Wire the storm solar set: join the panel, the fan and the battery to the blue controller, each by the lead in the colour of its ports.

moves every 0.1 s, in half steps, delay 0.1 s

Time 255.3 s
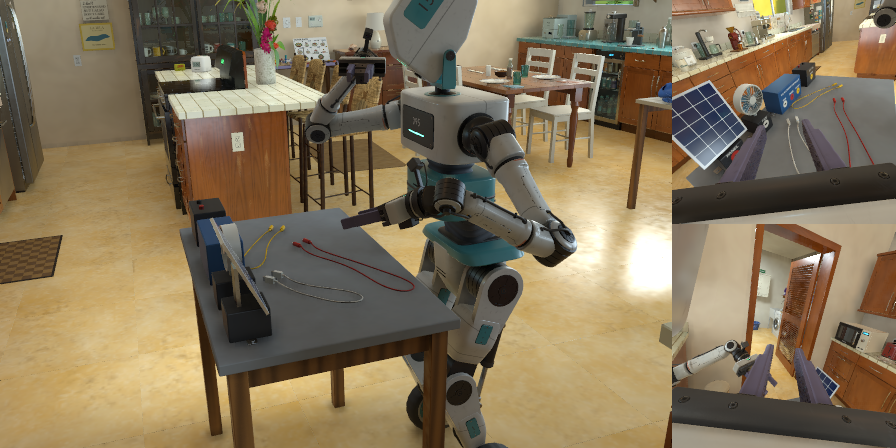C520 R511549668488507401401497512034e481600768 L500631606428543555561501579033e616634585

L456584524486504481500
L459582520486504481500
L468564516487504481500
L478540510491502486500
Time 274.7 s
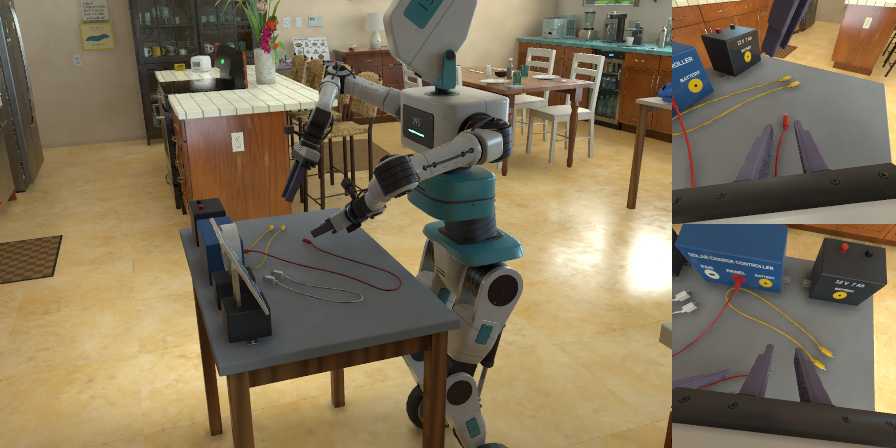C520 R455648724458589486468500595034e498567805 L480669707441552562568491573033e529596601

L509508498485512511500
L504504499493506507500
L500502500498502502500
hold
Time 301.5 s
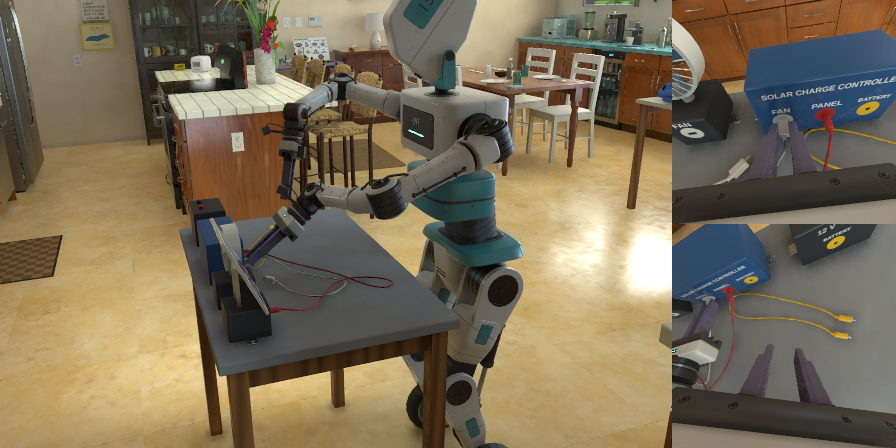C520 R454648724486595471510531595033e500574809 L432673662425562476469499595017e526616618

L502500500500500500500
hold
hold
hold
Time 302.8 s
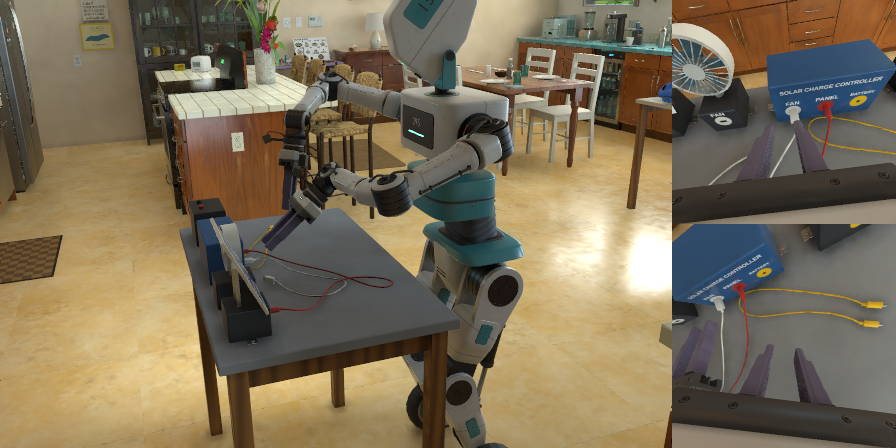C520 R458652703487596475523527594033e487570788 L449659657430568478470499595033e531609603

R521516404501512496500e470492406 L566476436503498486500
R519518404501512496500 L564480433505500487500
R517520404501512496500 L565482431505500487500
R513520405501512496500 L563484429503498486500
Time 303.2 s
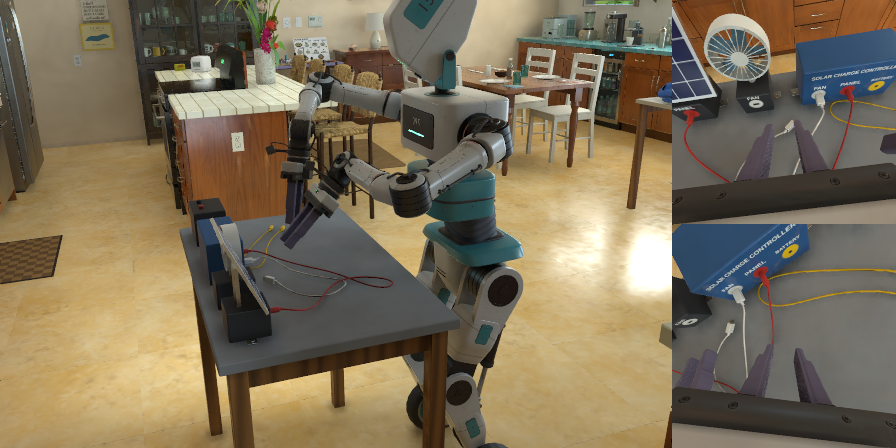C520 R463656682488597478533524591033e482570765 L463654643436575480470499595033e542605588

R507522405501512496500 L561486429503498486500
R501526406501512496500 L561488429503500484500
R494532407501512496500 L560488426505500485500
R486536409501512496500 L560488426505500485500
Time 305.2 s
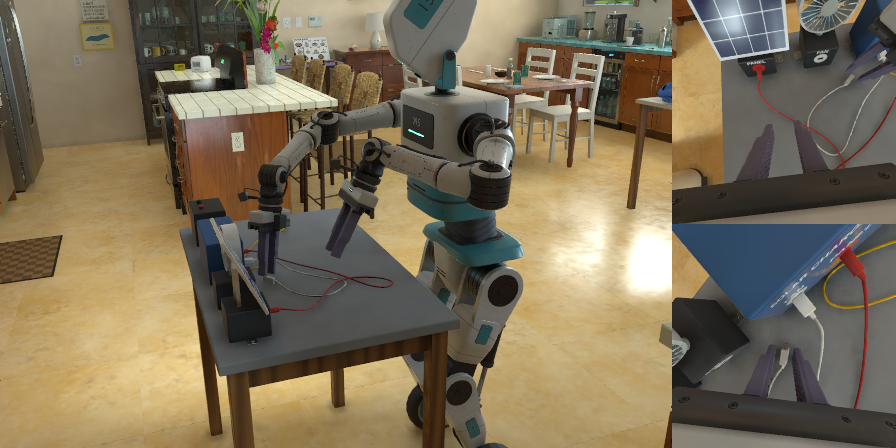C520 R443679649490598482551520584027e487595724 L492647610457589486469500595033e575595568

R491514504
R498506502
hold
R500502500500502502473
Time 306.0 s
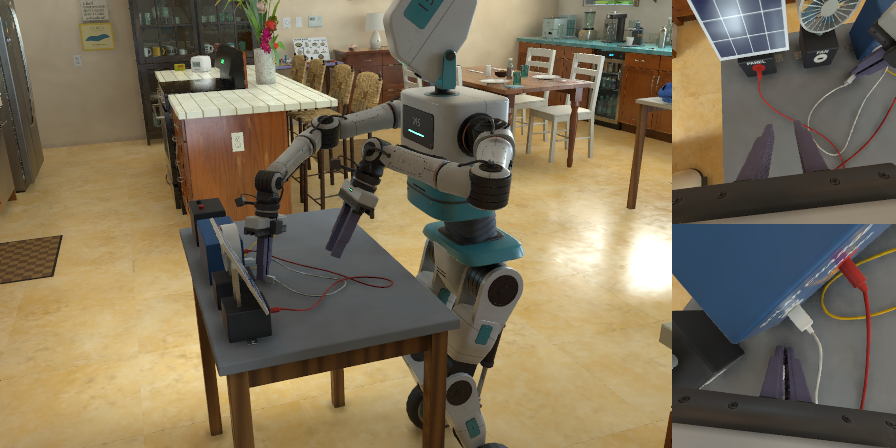C520 R442681650489598482551521583003e487596723 L492648610457589486469500595033e575595568

hold
hold
hold
R518484510 L499500514505502505500
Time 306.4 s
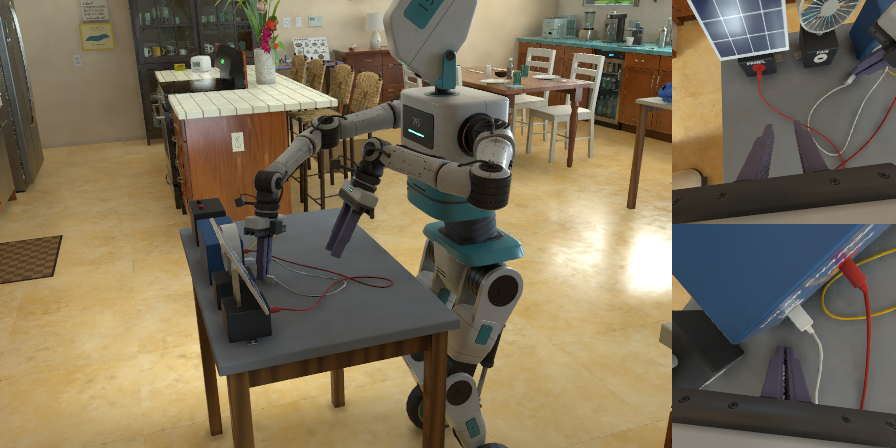C520 R442681650489598482551521583003e487596723 L492648610457589486469500595033e575595568

R539468520 L498500530512504511504
R555452531 L498500551519506516500
R565446542500498498500 L499502567522508521500
R564444548493492503500e483430586 L498500579524508521500
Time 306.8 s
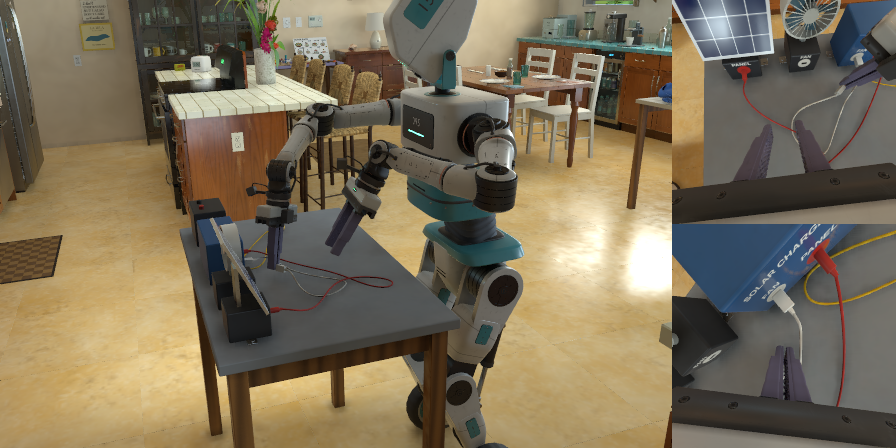C520 R453672656488598482551522583003e482584737 L491648621447585499474484595037e579597567

R557448550484486507500 L497498585526508522500
R547456552480482508500 L496500591526508522500e504514501
R535464550478478510500 L495500595527510520500e495522505
R523474546474478509500 L493502596527510520500e488534508
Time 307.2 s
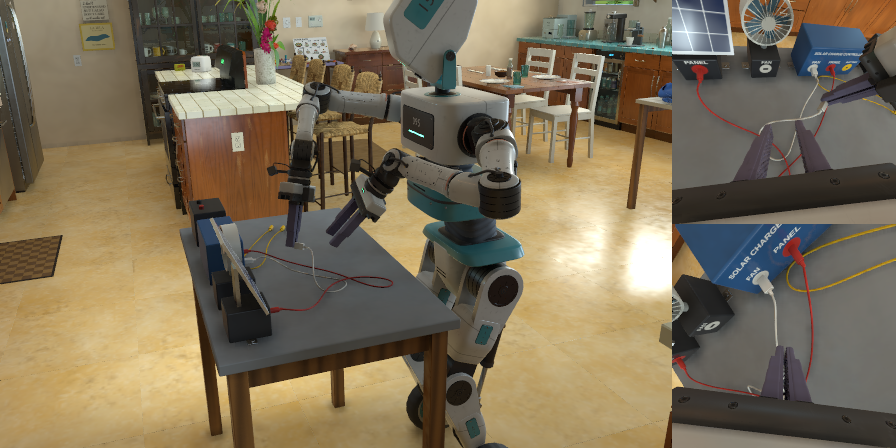C520 R463662667484593466538538585003e480574760 L490648641435573519484462591037e580601568

R516480542474478509500 L491504594527508520500
R509484538474478509500 L490504592527508520500
R505488536474478507500 L488504589527508518500
R504492531473478505500 L483508584527508518500
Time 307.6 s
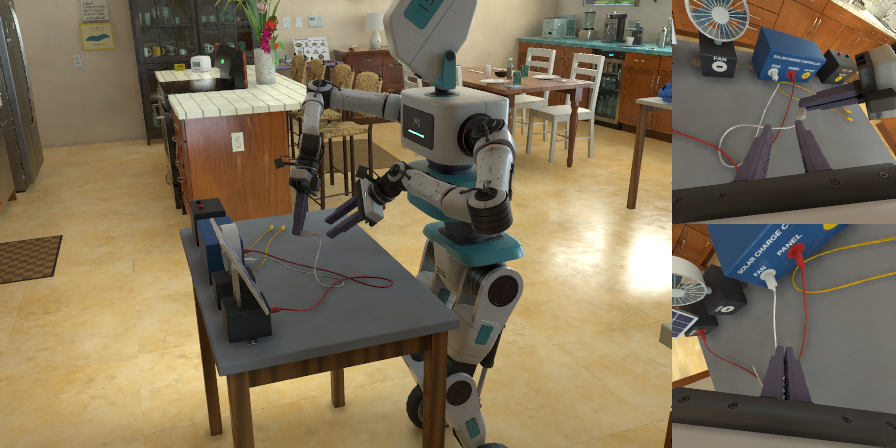C520 R466658677486581443519559579003e484577783 L487649663426555539498441581037e575612572

R505492527473480505500 L477510575527508518500
R504492521479484504500 L481510555522508515500
R504492513485488503500 L485508534516506509500
L491504516509502506500
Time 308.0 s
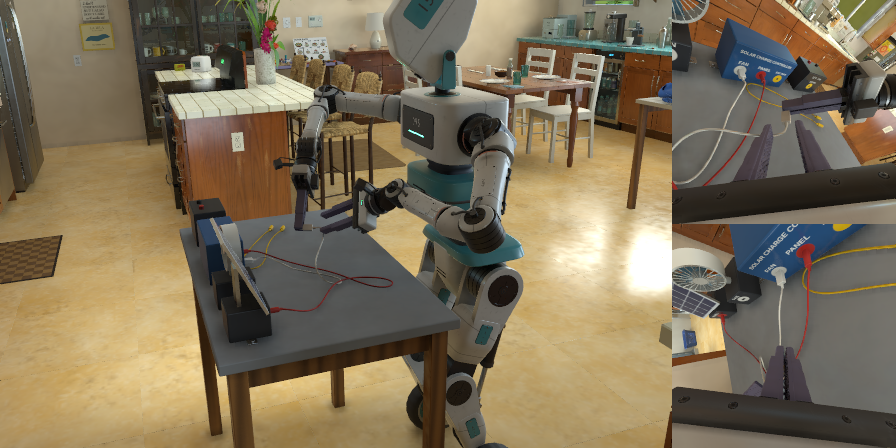C520 R467656681491572431509570571003e489583796 L484651674424543549507430571037e574623577

R502498500498498500500
L500500500
hold
hold
L498502500
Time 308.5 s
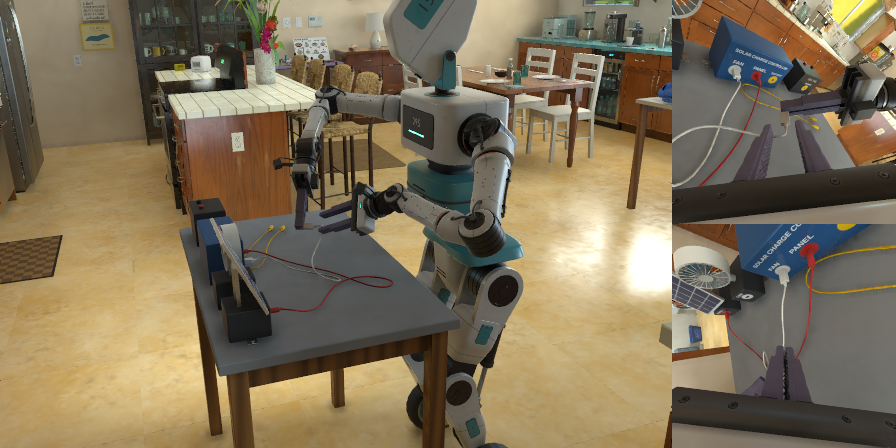C520 R467656681492571430509570570003e490584797 L483651675424541550508430571037e575624577

L486506507500502500500
L474512519
L467516524500502502500
L466516526
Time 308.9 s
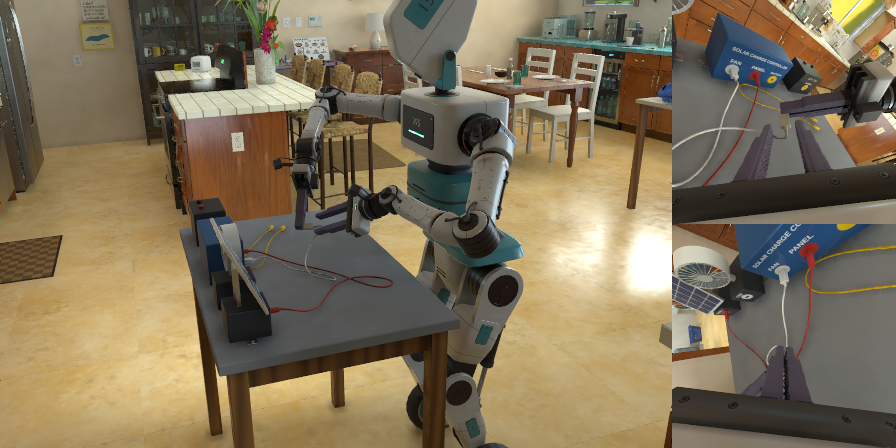C520 R467656681492571430509570571003e490584797 L478654678424541551510430571037e570627580

L474512519
L484510511
L493504505
L498502502
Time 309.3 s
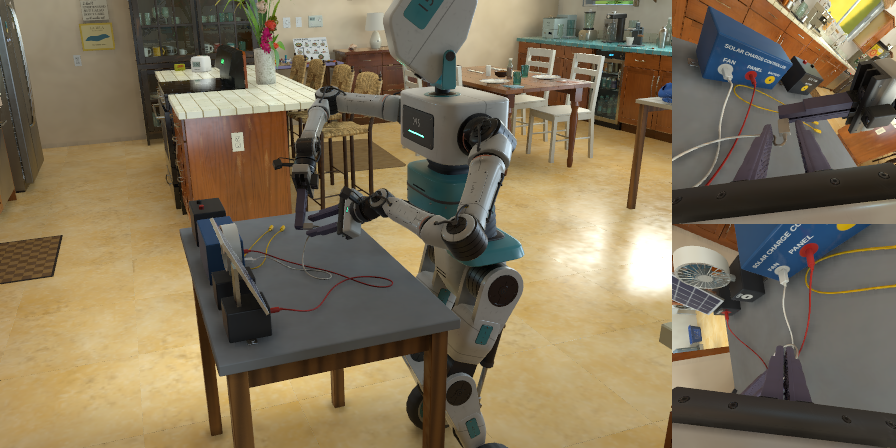C520 R467656681492571430509570570003e490584797 L474655681424541551510430571037e566629583

hold
L500500500502500500463
L500500500
L500500500500500500500
L500500500
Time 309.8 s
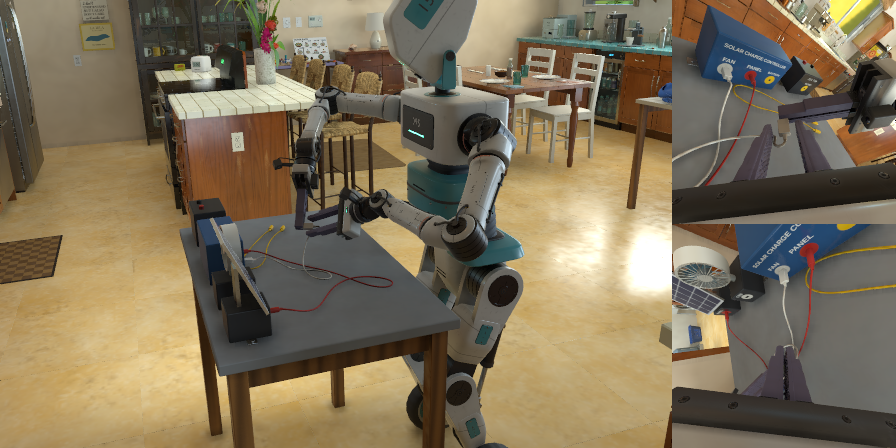C520 R467656681492571430509570570003e490584797 L474655681424540551510429570033e566629583

L500500500
hold
hold
hold
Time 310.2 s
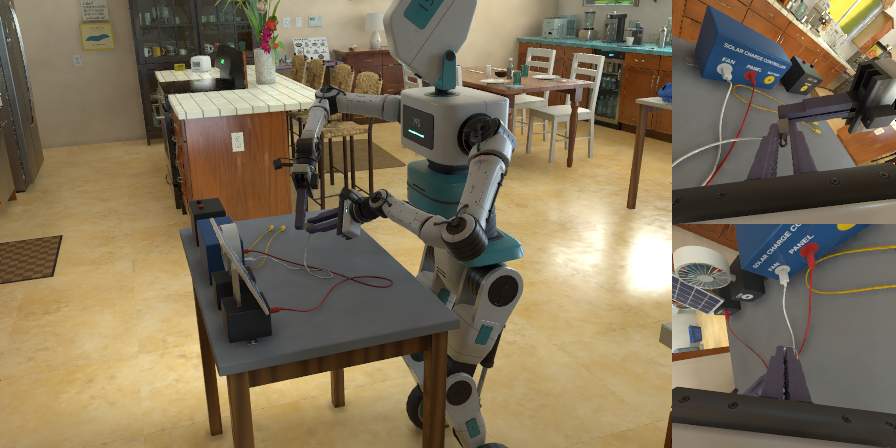C520 R467656680492571430509571570003e490584797 L474655681424540551510429570017e566629583

hold
R500500500500500500530
hold
hold
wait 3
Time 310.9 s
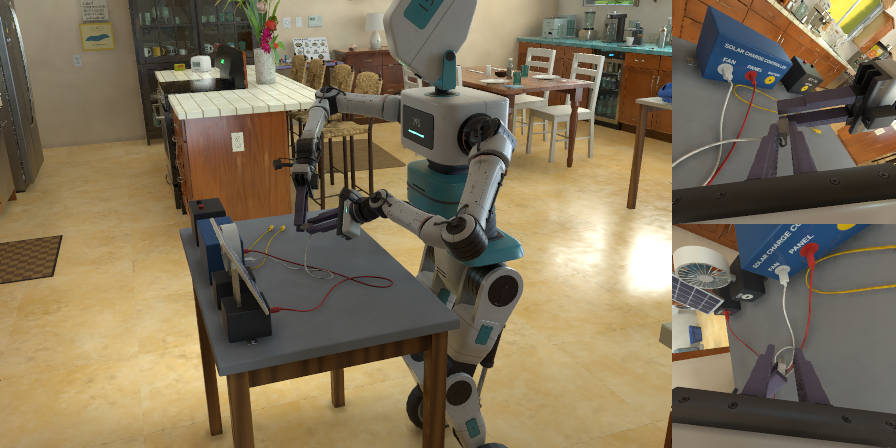C520 R467656681492571430509571570033e490584797 L474655681424540551510430570017e566629583

R499494506
R497484516
R498470530
R501456545e532484545
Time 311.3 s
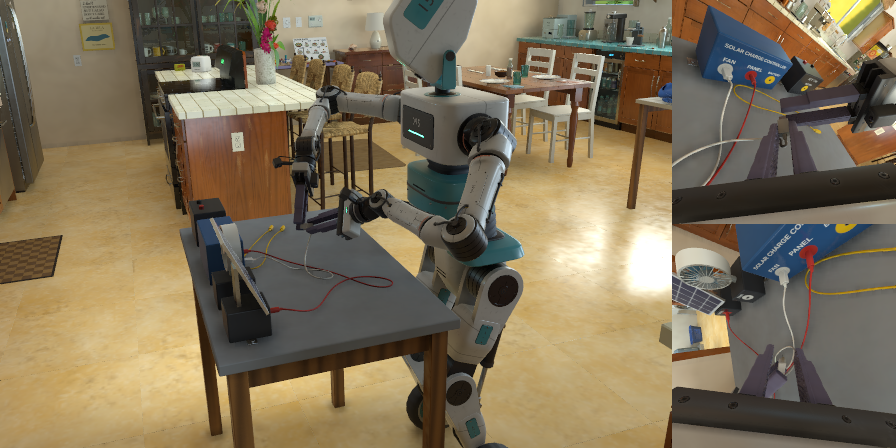C520 R467654683492571430509570570033e492583801 L474655681424540551510429570017e566629583

R495456564508500502500 L497502493496498499500
R485468583522502502500 L493506482490494500500
R475486595532502502500 L490510467481490502500
R465500601536502503500 L488514451475486503500
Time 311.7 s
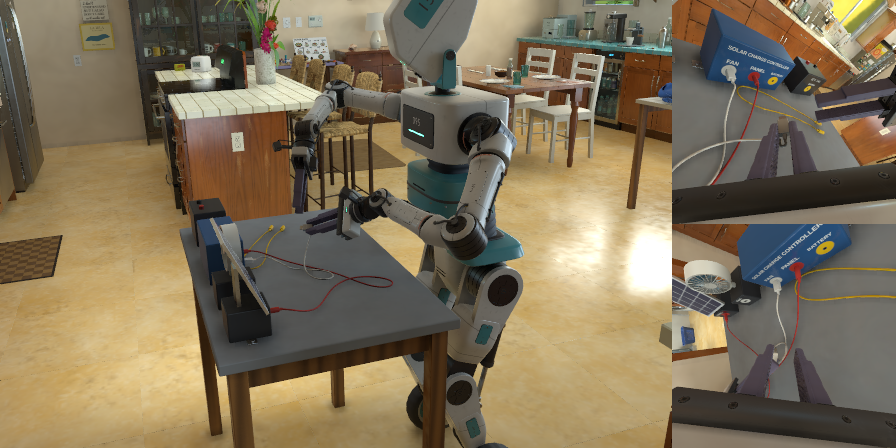C520 R464645701489580440508560579033e500579810 L473657677422543545507435576017e566628583

R461508600536504503500 L484518438471482500500
R461512592536504503500e504478499 L483522431471482500500
R467514573535502501500 L482524427471484500500
R478508547528502502500 L481524423472484498500
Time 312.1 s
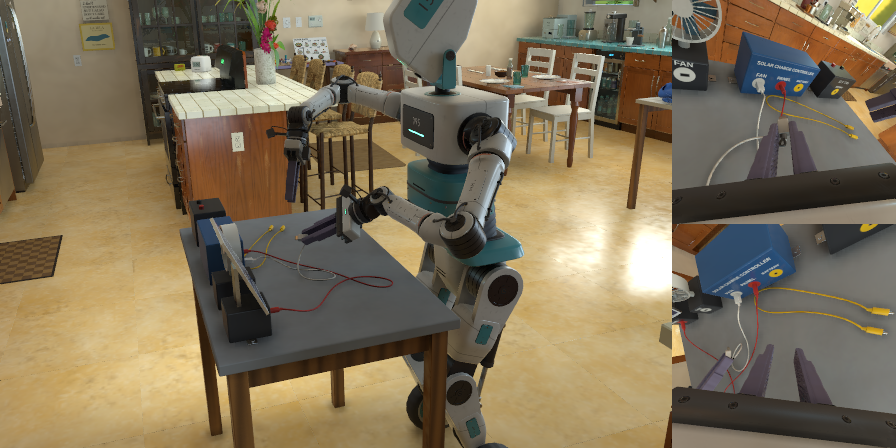C520 R456647721487592463509538592033e501575811 L470661662417550524497453588017e565627582

R489506526518502502500 L477524420470482496500
L475524422470482496500
L470526425472484496500
L466526424473484494500
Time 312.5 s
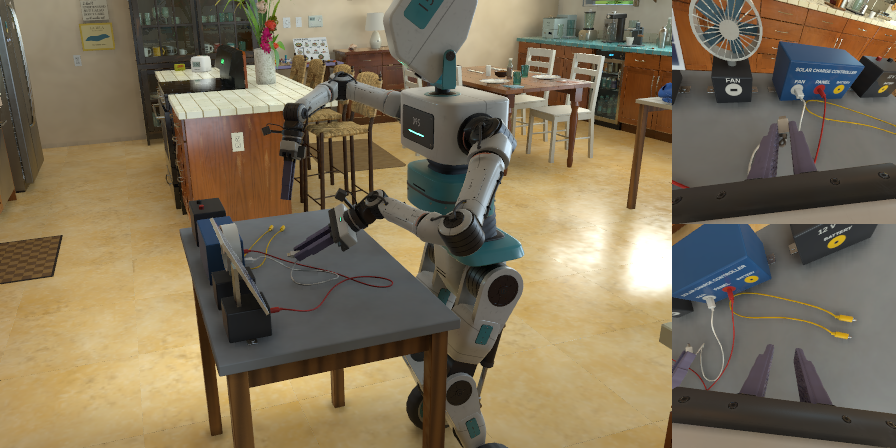C520 R455648724486594470510531594033e500574809 L465666647417555504486471595017e563625582

L460524427471484494500
L454522434471484492500
L454518444477484493500
L463514460483488494500
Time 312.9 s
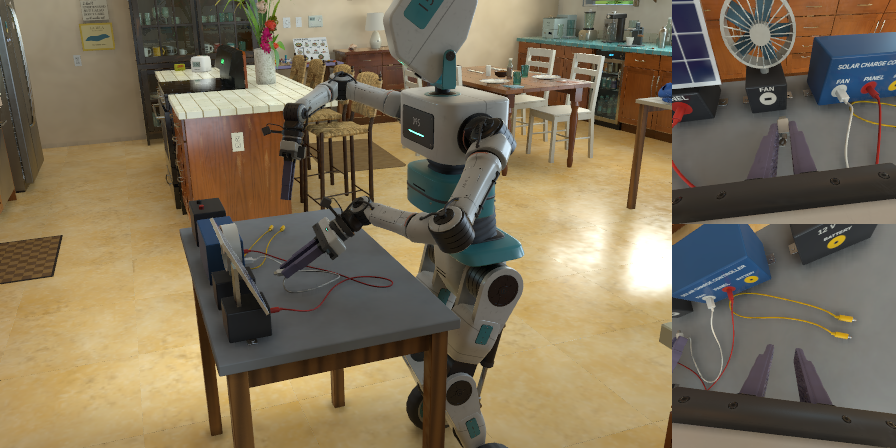C520 R455648724486594470510531595033e500574809 L455671631420558482474493596017e556624586

L476508477488492498500
L489504492
L498502500498500500500
hold
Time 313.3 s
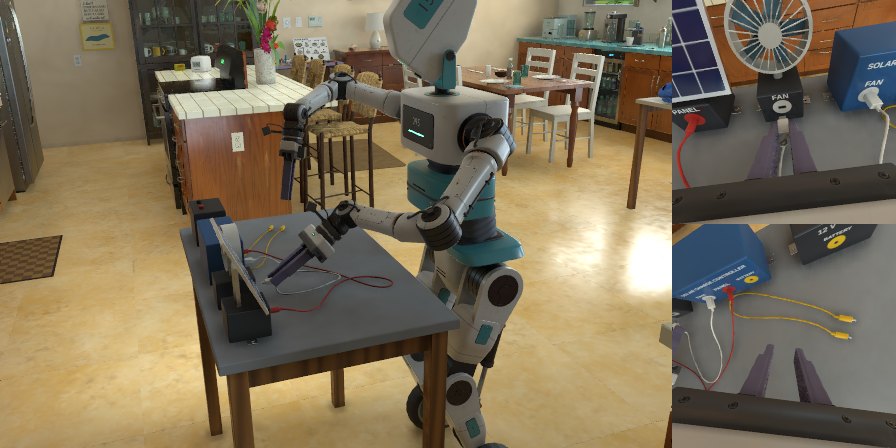C520 R455648724486594470510531595033e500574809 L451673627423558474469501595017e553624588

hold
L498498500
L494496499
L490496498
L488496498502500500500
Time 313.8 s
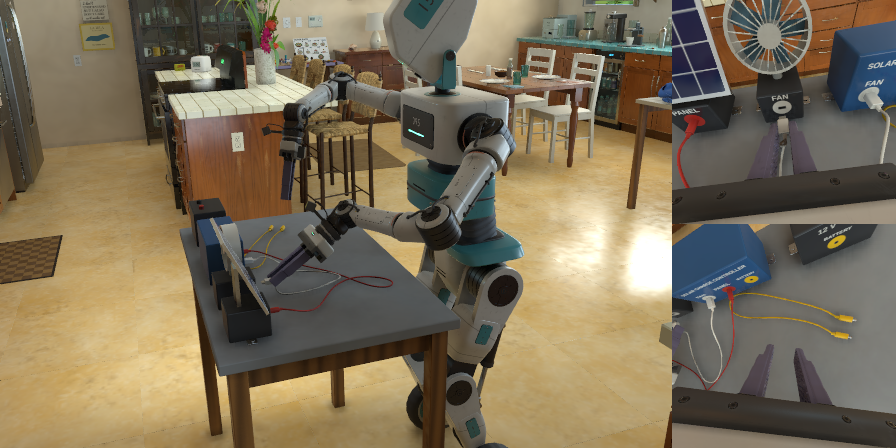C520 R455648724486594470510531595033e500574809 L450672627423558474469501595017e552624589

L488496498
L490498498
L491500496
L491500496
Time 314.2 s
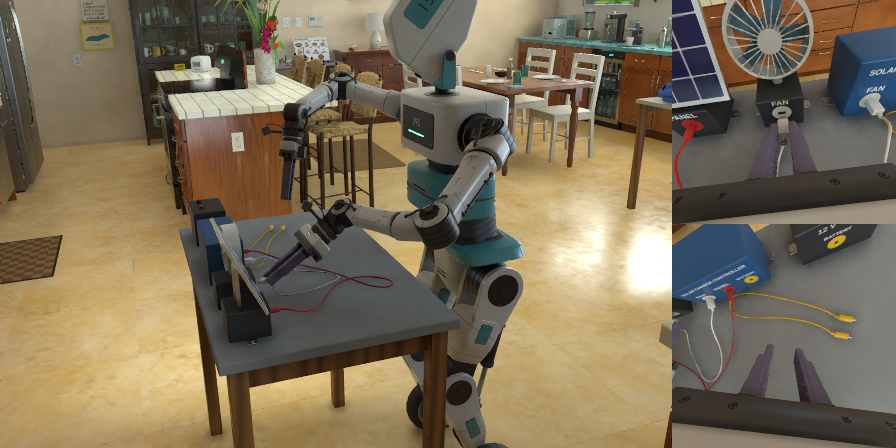C520 R455648724486594470510531595033e500574809 L448672626422558475469500595017e551624589

L492504498
L494506499
L494506499
L494504499
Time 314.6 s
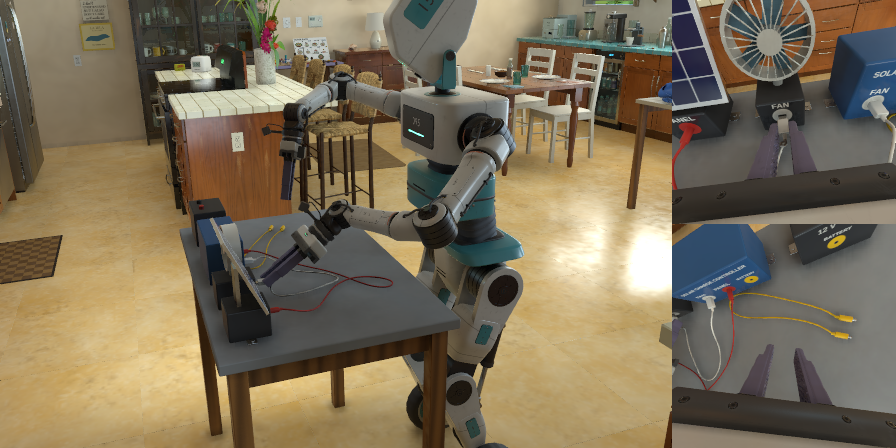C520 R455648724486594470510531595033e500574809 L446673626422558475469500595017e550624590

L493502496
L489500496
R498500500 L485500495
L483500493
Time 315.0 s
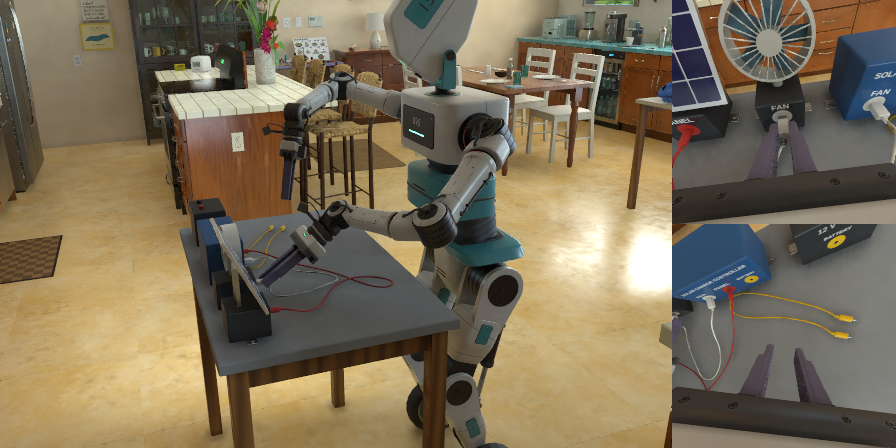C520 R455648724486594470510531594033e500574809 L445673625423558475469500595017e550623590

L479500492
L475500491
L471500490
L467500489
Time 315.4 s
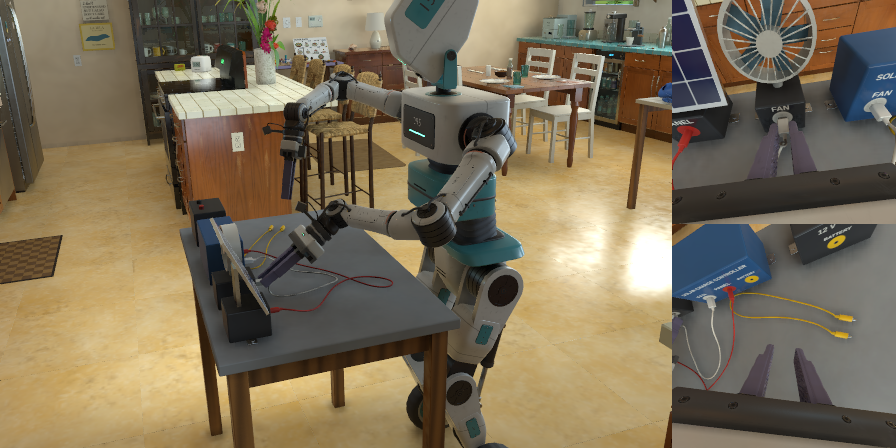C520 R455647724486594470510531594033e500574809 L445672625423559475469500595017e549623590

L467500489
L496502499500500500500
L496502499500500502500
L496502499
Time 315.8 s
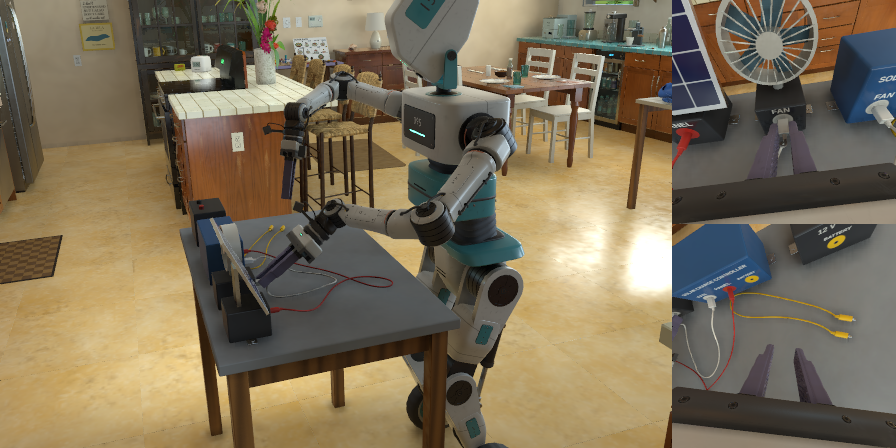C520 R454648724486594470510531595033e500574809 L444673625424560475468500595017e549623590

hold
hold
hold
L498500500500500502500
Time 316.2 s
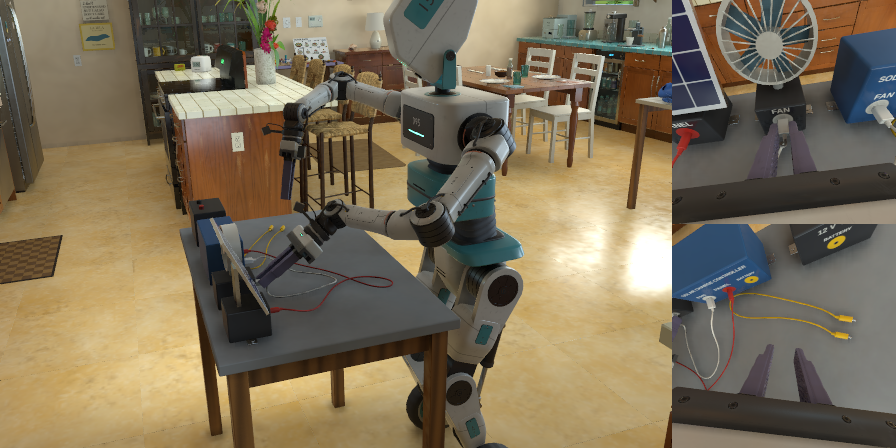C520 R455648724486594470510531595033e500574809 L444673625423559475469500595017e549623590

L502500500
hold
hold
L502500502500500500516
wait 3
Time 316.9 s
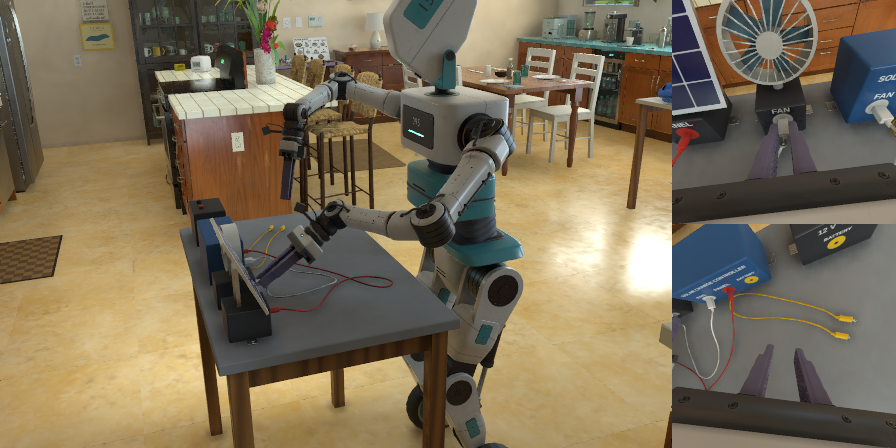C520 R454648724486594470510531595033e500574809 L444673625423558475469500595017e549623590

hold
hold
R500500500500502500500 L502498498
R500502502502508502500 L510492502
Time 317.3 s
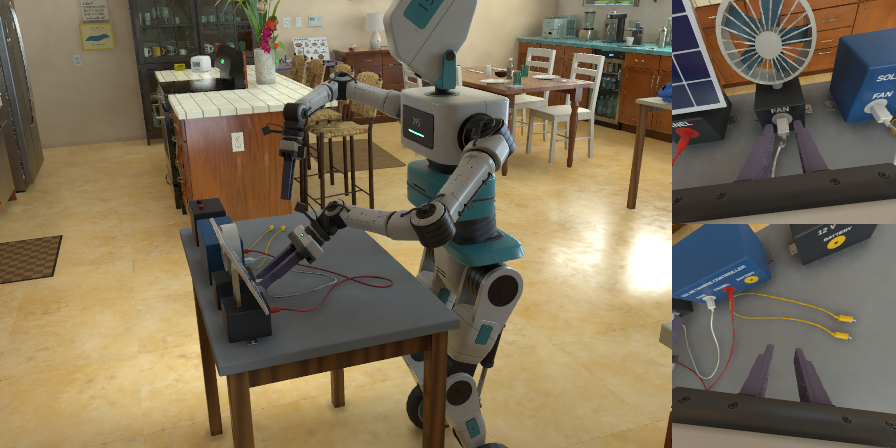C520 R454648724486594470510531594033e500574809 L444673625423558475469500595033e550623590

R498504502505518507500 L518482504
R496506501506526509500 L529468508
R496508501508532512500 L541456510500502500500
R495510503510534512500 L559450502500510502500
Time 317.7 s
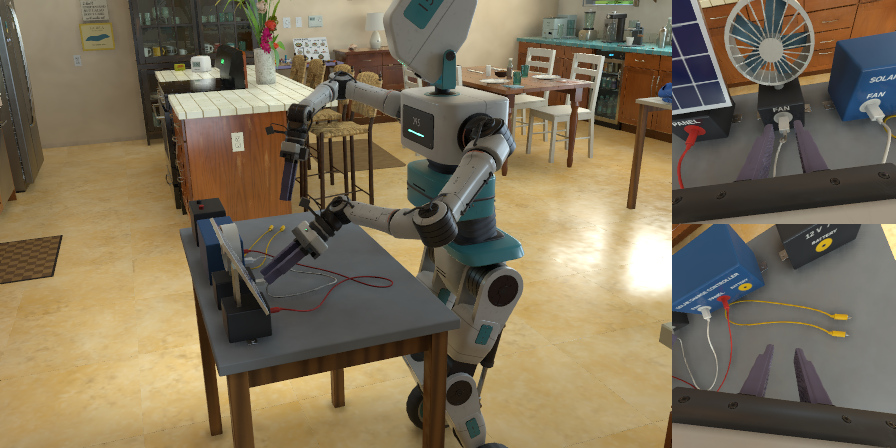C520 R454649725477594477523529593033e499572807 L449667627423558475469500595033e552621587

R495508503510536512500 L573450490500518502500
R496508501510536510500 L582454478500524500500
R493510503513534509500 L586460470500526500500
R493510503513534509500e470480445 L585466462500526500500
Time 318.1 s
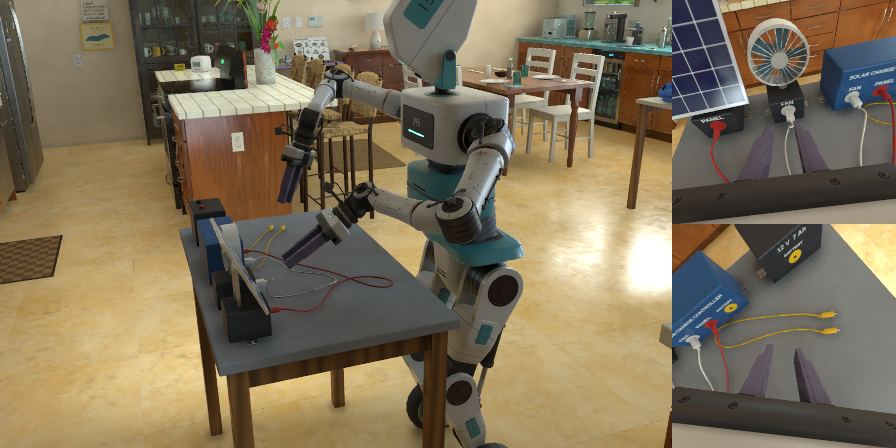C520 R452651725463593494547524585033e494570800 L468655623419557488486500599033e571612573

R493508503513536509500 L586472456500528500500
R491508502513536507500 L585476454500530500500
R493512503513534505500 L580480455500532500500
R493512503513534505500 L560482467500528500500
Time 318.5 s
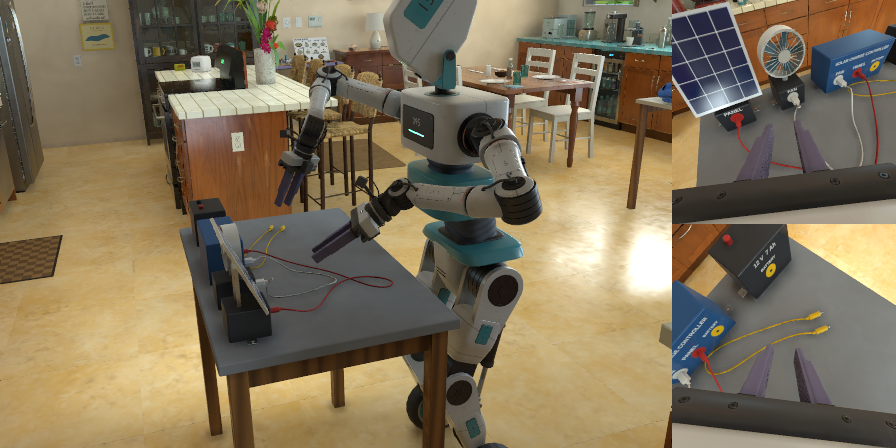C520 R451653726460590514567519572033e488567786 L487650613418557506508500600033e602596566

R493512503513536505500 L537486479500520500500
R493512503516536503500 L516494489500510500500
R493514505516534503500
R493514505514534501500e486508436
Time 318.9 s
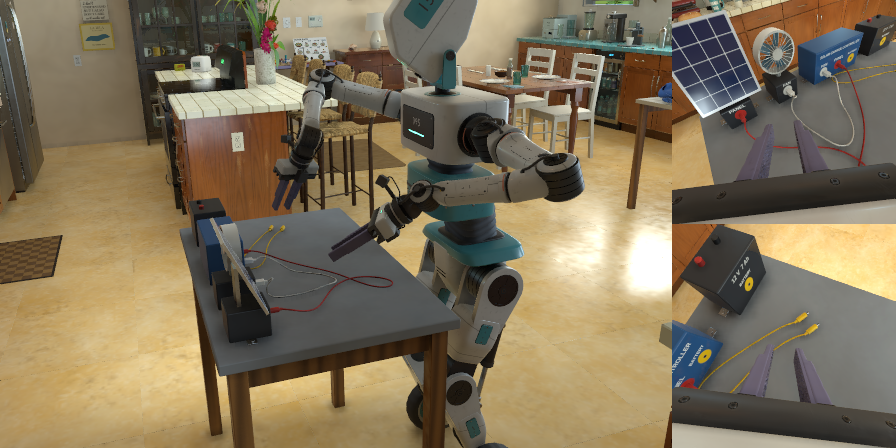C520 R449656726464586535584514553033e483568772 L492648610419557514517500599033e611591567

R493514507514534501500
R494516509515534499500
R494518509515534499500
R494520509515534497500
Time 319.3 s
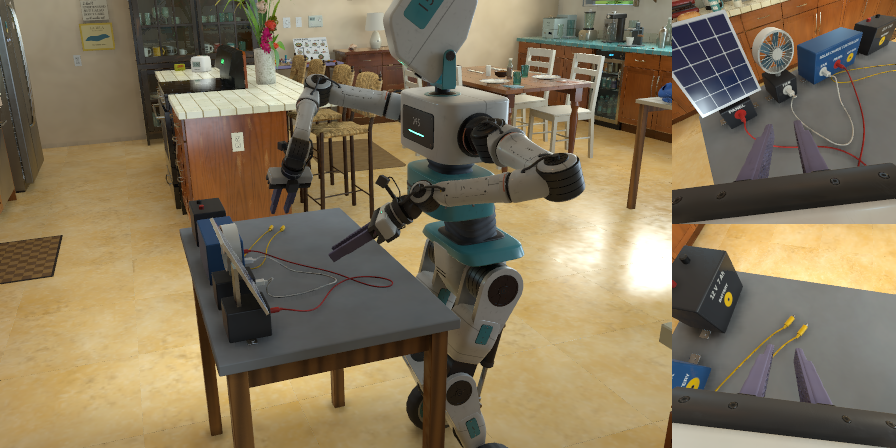C520 R448660728476582552595509530033e481572759 L492648610419557514517500599033e611591567

R496520511515534497500
R495522513515534497500
R497522516513534495500
R497524516513532495500
